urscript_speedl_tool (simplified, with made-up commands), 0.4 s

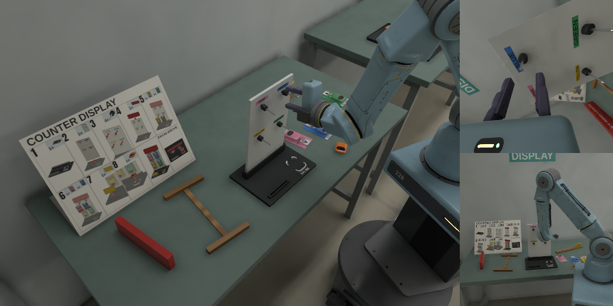R 167 580 778, -64 23 73, 7 97 -25, 38. Base. Camera 850, 0 70 71, 100 0 0

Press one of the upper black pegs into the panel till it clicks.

speedl(in_tool([0.018, -0.084, 0.004, -0.67, -0.18, 0.07]), a=5)
rq_move(91)
set_base([0.000, 0.000, 0.000])
